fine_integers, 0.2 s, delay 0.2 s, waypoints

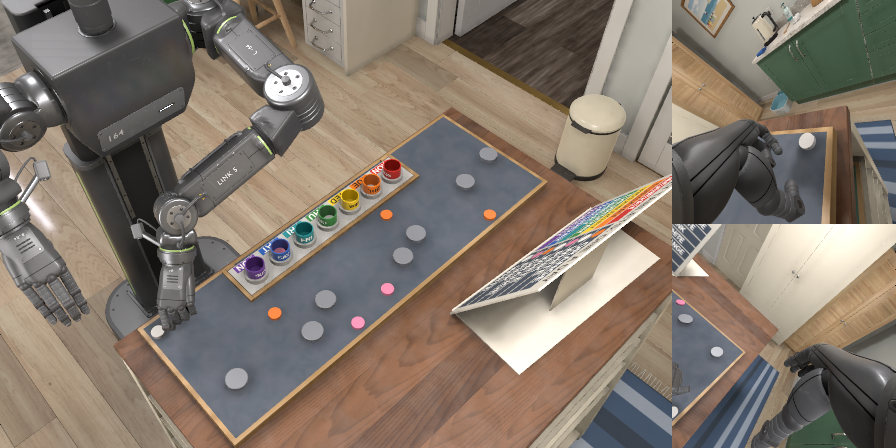R 472 -319 310, 0 0 -100, 100 0 0, 81, tips 13 -10 103, 18 89 104, 3 90 105, -11 90 102, -24 88 86. L 444 -175 45, -1 1 -100, -68 73 1, 22, tips 14 -15 91, 14 -63 92, 5 -37 62, -9 -34 56, -18 -33 50. Camera 1142 -370 1106, -48 40 -78, 67 74 -3
47209,-31872,31022,-22199,-22200,4,8060,1253,-1035,10329,1775,8899,10427,331,8962,10528,-1055,8990,10218,-2367,8784,8576,44444,-17461,4473,11539,-29187,-143,2216,1351,-1504,9062,1368,-6292,9169,532,-3667,6195,-862,-3364,5562,-1799,-3309,5000

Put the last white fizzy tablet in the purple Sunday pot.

47208,-31841,31029,-22196,-22196,1,8060,1252,-1034,10329,1776,8898,10428,330,8961,10529,-1056,8989,10218,-2368,8783,8577,43928,-21932,3003,11203,-29322,-9,2224,1345,-1499,9062,1365,-6296,9165,533,-3684,6120,-866,-3363,5563,-1771,-3321,5005
